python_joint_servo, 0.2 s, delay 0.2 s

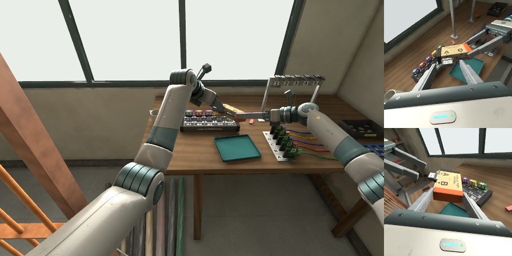R joints 54 45 -40 62 -63 52 -41, 838 -344 187, 59 73 -34, 61 -68 -40, 90. L joints 62 -21 -14 59 19 -76 159, 841 -204 254, 51 -55 -66, -76 -64 -5, 75. Torso joints 715. Camera 144 -15 655, 80 -10 -59, -13 -99 0
right.servo_j([0.937, 0.783, -0.704, 1.082, -1.099, 0.916, -0.712])
right.gripper.move(0.090)
left.servo_j([1.084, -0.369, -0.252, 1.029, 0.334, -1.331, 2.774])
left.gripper.move(0.075)
torso.move(0.715)

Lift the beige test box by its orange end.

right.servo_j([0.930, 0.781, -0.696, 1.085, -1.091, 0.908, -0.713])
right.gripper.move(0.079)
left.servo_j([1.086, -0.370, -0.252, 1.020, 0.334, -1.324, 2.773])
